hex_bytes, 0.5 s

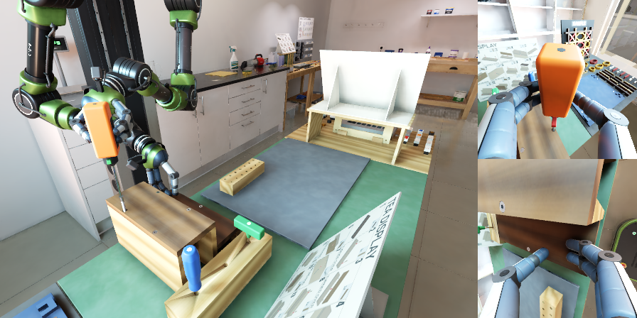R -212 432 622, 38 85 -37, -76 51 40, 26, tips 0 -22 145, 12 22 147, -12 21 147. L -281 191 482, 31 38 -87, -94 2 -33, 35, tips 0 26 144, 12 -26 146, -12 -26 146. Base. Camera 534, -1 46 89, 100 1 0

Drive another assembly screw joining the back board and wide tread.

800800800800800800AAC80080080080080080080080080076A80283F800800800D87800800800800800800800800800800800800
